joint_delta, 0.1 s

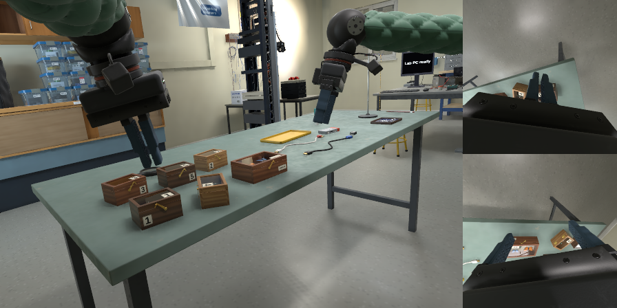R joints 91 24 -83 85 91 -79 30, 894 46 188, 13 28 -95, -51 84 18, 110. L joints 109 59 -108 83 110 -81 -7, 866 486 194, 6 -22 -97, 48 86 -17, 6. Torso joints 568. Camera 424 628 298, 81 -53 -24, -57 -82 -9

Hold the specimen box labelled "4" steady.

R482459508445484550412500 L468457515445524532419494
